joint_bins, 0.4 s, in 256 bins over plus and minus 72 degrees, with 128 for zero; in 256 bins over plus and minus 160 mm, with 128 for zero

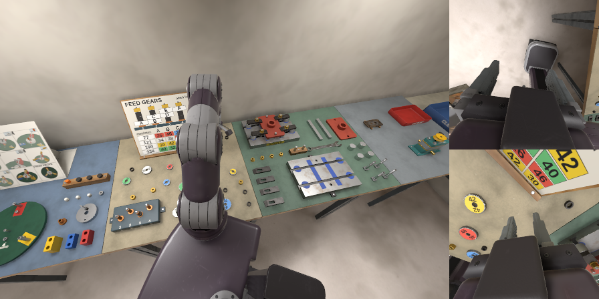R joints 73 41 29 79 1 32 -67, 187 -603 88, 0 1 -100, -12 -99 -1, 35. L joints 18 16 6 126 0 33 -18, 356 283 237, 0 0 -100, 0 -100 0, 94. Torso joints 820. Base. Head -72 54. Camera -37 -71 826, 18 -55 -81, -95 -30 0

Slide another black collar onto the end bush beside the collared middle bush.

137 162 109 90 128 151 113 94 128 128 128 128 128 128 128 255 128 128 128 128 128 128
